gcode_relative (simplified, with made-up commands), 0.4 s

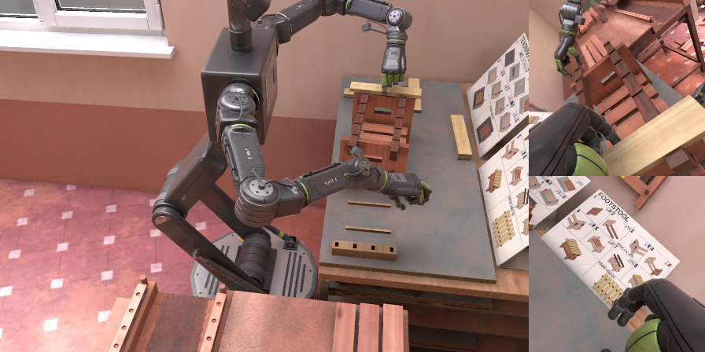R 518 -261 940, 33 10 -94, 90 27 34, 35, tips 15 22 124, 24 72 125, 7 72 125, -10 40 66, -22 39 59. L 446 211 1005, 0 -2 -100, 9 100 -2, 25, tips 15 -18 124, 16 -72 125, 6 -45 63, -10 -43 56, -22 -41 51. Base. Camera 344 -1377 1972, -15 74 -65, 99 16 -4

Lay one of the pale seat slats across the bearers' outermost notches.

T2 G91 G1 X0.4 Y0.4 Z-1.0 A0.0 B0.0 C0.0 S29.4
T2 M100 (thumb) -1.7 18.0 2.1
T2 M100 (index) -1.0 -14.9 1.9
